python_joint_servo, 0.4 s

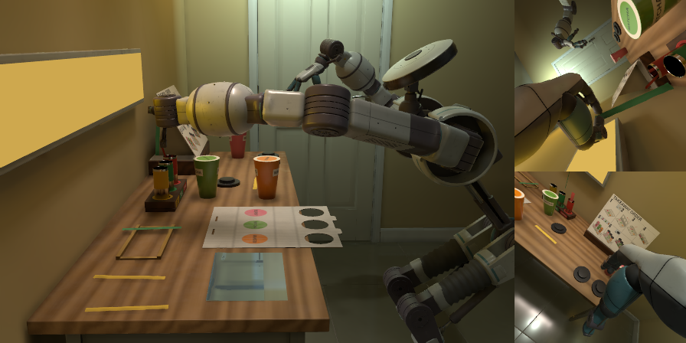R joints 144 100 -63 121 -78 92 -166, 479 -519 1111, 0 0 -100, 98 17 0, 119, tips 21 -14 152, 30 130 154, 6 130 155. L joints 149 28 -118 56 27 59 -4, 1016 26 1156, 71 -70 -1, 70 71 0, 0, tips 24 -43 133, 28 -69 136, 9 -55 81. Torso joints 247. Base. Camera 695 1651 1359, 0 -97 -25, -100 0 -1
right.servo_j([2.515, 1.751, -1.106, 2.106, -1.358, 1.604, -2.903])
right.gripper.move(0.119)
right.move_thumb(0.021, -0.014, 0.152)
right.move_index(0.030, 0.130, 0.154)
right.move_middle(0.006, 0.130, 0.155)
left.servo_j([2.593, 0.488, -2.054, 0.985, 0.468, 1.025, -0.073])
left.gripper.move(0.000)
left.move_thumb(0.024, -0.043, 0.133)
left.move_index(0.028, -0.069, 0.136)
left.move_middle(0.009, -0.055, 0.081)
torso.move(0.247)
base.move(0.000, 0.000, 0.000)

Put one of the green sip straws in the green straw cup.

left.servo_j([2.615, 0.459, -2.111, 0.958, 0.455, 1.037, 0.105])
left.move_thumb(0.024, -0.046, 0.131)
left.move_index(0.028, -0.065, 0.134)
left.move_middle(0.009, -0.055, 0.080)
